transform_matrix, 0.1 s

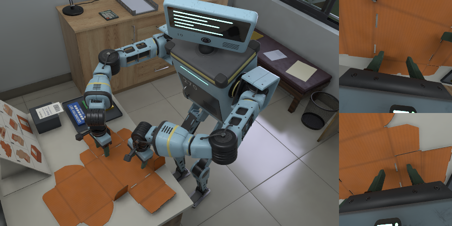R 597 -110 41, -1 4 -100, 0 -100 -4, 60. L 517 50 60, 1 -14 -99, 1 -99 14, 62. Base. Camera 955 610 1081, -52 -48 -71, -73 68 8
right matrix: 1.000 0.003 -0.007 0.597 0.003 -0.999 0.036 -0.110 -0.007 -0.036 -0.999 0.041; gripper: 0.060
left matrix: 1.000 0.006 0.007 0.517 0.007 -0.991 -0.136 0.050 0.006 0.136 -0.991 0.060; gripper: 0.062
base: 0.000 0.000 0.000

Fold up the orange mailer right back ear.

right matrix: 1.000 0.003 -0.010 0.631 0.003 -0.998 0.055 -0.141 -0.009 -0.055 -0.998 0.034
left matrix: 1.000 0.006 0.007 0.548 0.006 -0.999 -0.042 0.052 0.007 0.042 -0.999 0.038; gripper: 0.084
